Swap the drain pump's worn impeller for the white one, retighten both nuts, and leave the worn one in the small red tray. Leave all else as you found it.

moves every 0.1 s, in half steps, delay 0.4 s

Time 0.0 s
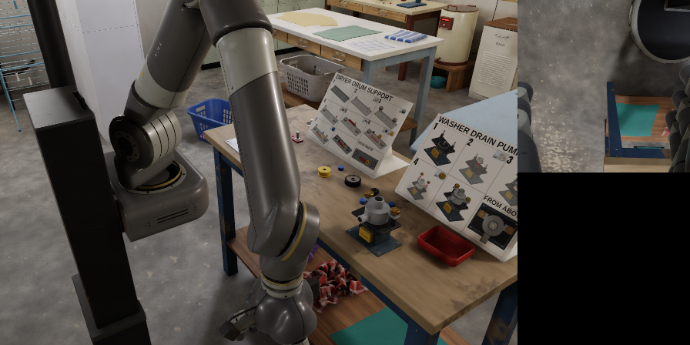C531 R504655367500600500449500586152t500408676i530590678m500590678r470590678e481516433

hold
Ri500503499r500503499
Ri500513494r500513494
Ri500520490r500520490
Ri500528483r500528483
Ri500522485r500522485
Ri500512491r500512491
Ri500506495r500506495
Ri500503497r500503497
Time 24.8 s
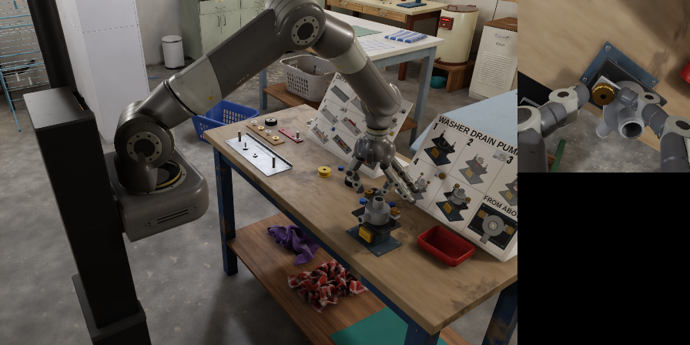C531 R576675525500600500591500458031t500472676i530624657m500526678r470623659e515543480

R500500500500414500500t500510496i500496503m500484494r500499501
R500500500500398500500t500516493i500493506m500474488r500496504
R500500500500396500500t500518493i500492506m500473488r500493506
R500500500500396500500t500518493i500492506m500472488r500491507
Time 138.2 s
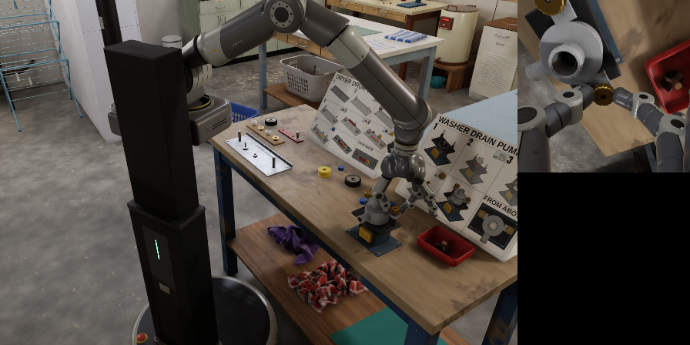C531 R590675503500600500600500502019t500477676i530603673m500519677r470594676e515547529

R509496491500418500500t500498500m500502500
R516496484500406500500t500497500m500503500
R525498483500412500500t500498499i500499501m500504500
R530500502500446500500i500503498r500506498
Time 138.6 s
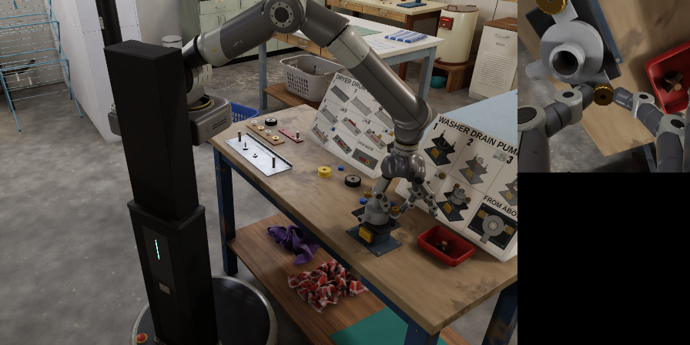C531 R590675503500600500599500514020t500477676i530603674m500520677r470594676e515547528

R529500524500482500500t500498500i500512492m500503500r500518491
R506500529i500516489r500520489
R483500522i500515489r500519487
R472500524t500502500i500507494r500510493
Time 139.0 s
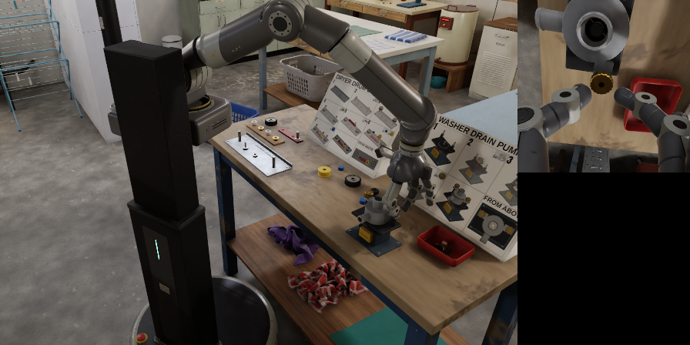C531 R594675500500600500571500570027t500473676i530603673m500523678r470594676e515552523

R473502531i500505496r500506495
R483500536t500507499
R486502530t500510498
R469500494t500512497e478482485
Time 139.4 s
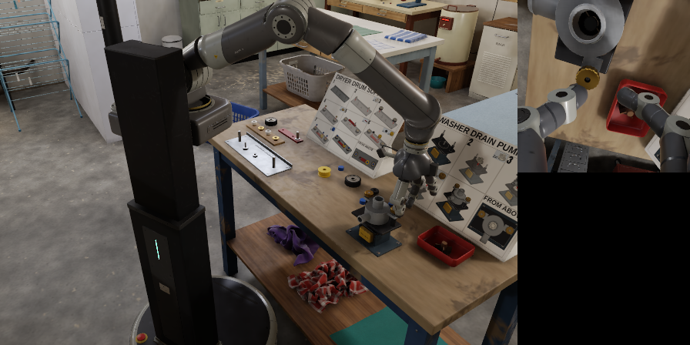C531 R594675504500600499568501573034t500468677i530618663m500525678r470617664e515549525

R452498457t500512497
R468500453t500506498i500501499r500501499
R502500472t500499500i500502498r500502498
R521500479t500497501
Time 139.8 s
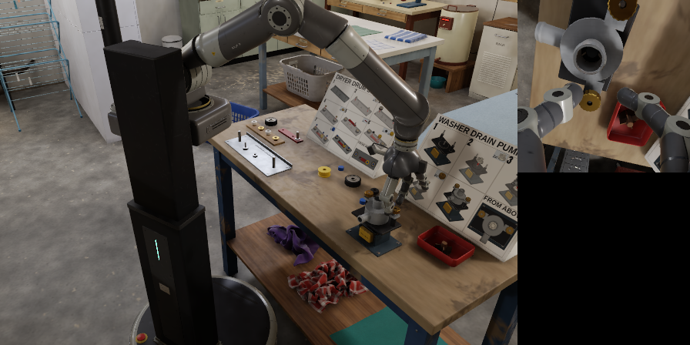C531 R589675509500600500568500573035t500467677i530621660m500525678r470620661e512545525

R522502471m500494499
R515502466i500503497m500492499
R516500472m500489498
R535500509t500499500m500487498
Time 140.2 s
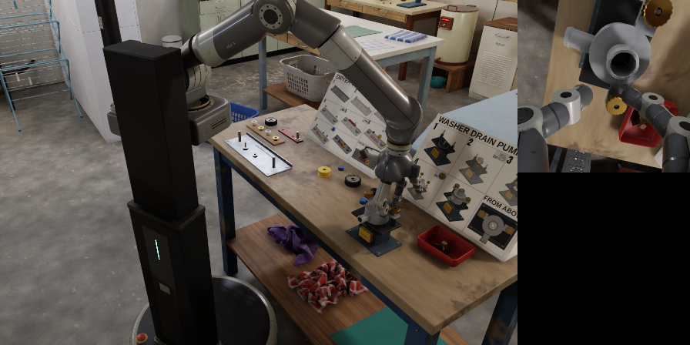C531 R586675502500600500568500573033t500475675i530621661m500531679r470621660e510546522

R552500548i500505496m500489498
R529500553m500499500r500501499
R492500531m500503500r500502499
R473500522m500504501
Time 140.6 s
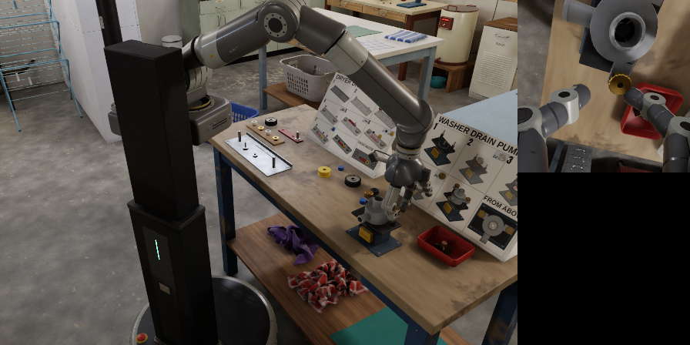C531 R591675497500600500569500573031t500473676i530620662m500527678r470622659e513551521

R471502532
R483502538t500506499m500502500
R486500530t500509498
R469500492t500511498m500501500
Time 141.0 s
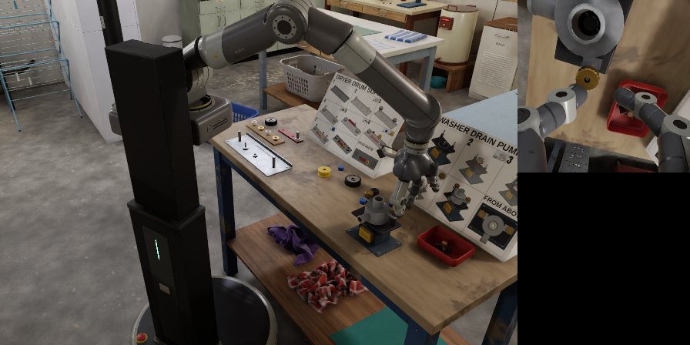C531 R595675503500600499568501573033t500468677i530624658m500524678r470624657e515549525

R452500455t500512497
R468500451t500505499
R504498472t500499500
R523500481t500497501m500495499
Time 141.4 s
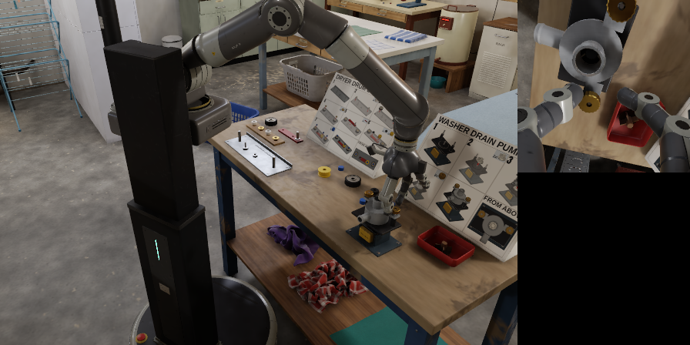C531 R589675509500600500569500573035t500467677i530625657m500526678r470624657e512545525

R524500473m500493499
R517500466m500491498
R516500470m500489497
R535502509m500488497e518526503
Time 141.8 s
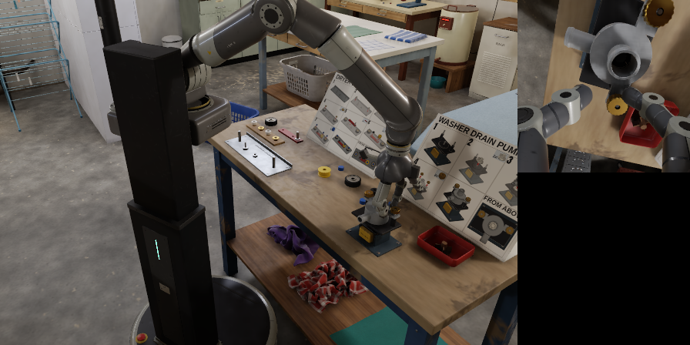C531 R586675502500600500568500573034t500474675i530625657m500532679r470624658e511546522

R552500550m500489497
R529500553m500499500
R492500529m500503501r500500499
R472500524m500505501
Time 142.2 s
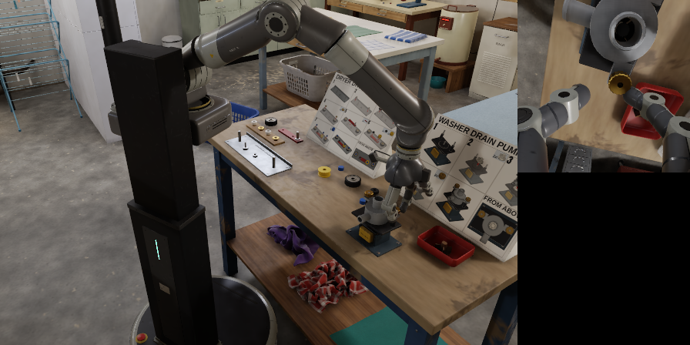C531 R591675497500600500569500573031t500473676i530624657m500527678r470624658e513551521

R471502532t500504499r500501499
R483500538t500506499
R488500531t500509498
R469500492t500511497
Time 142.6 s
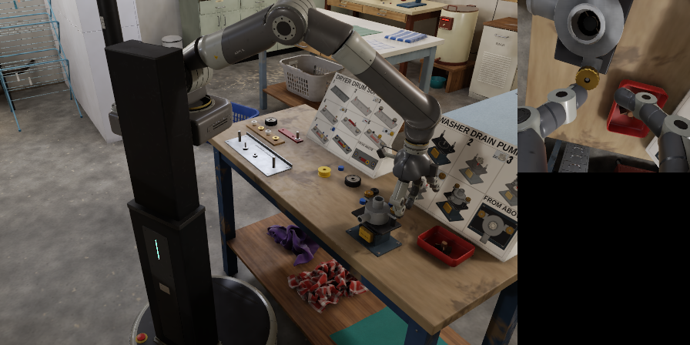C531 R594675503500600499568501573032t500468677i530625657m500523677r470623658e515550524

R452500455t500512497
R468500451t500505499
R504498472t500499500
R521500479t500497501m500495500
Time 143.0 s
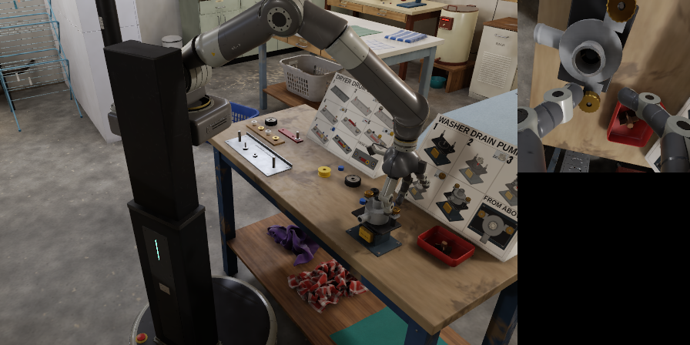C531 R589675509500600500569500573036t500467677i530625657m500526678r470625657e512545525

R524500473m500493499
R515502466m500491499
R516500472m500489498
R535502509m500488497
